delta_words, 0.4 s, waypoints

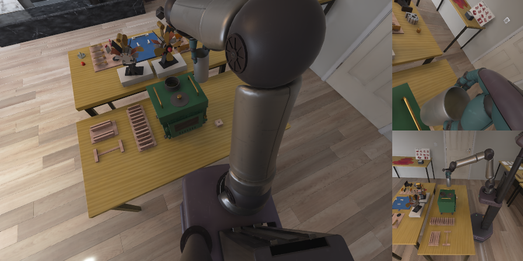R 19 443 579, 5 100 0, 58 -3 81, 59, tips 15 10 124, 24 83 125, 6 84 125, -10 42 56, -22 42 51. Base. Camera 882, 0 88 47, 100 0 0

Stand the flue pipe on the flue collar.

R left 117 up 2 away 13 ccw 2 tipright 2 close 15t502530495i498484498m500485497r500500500l500500500 B500500500
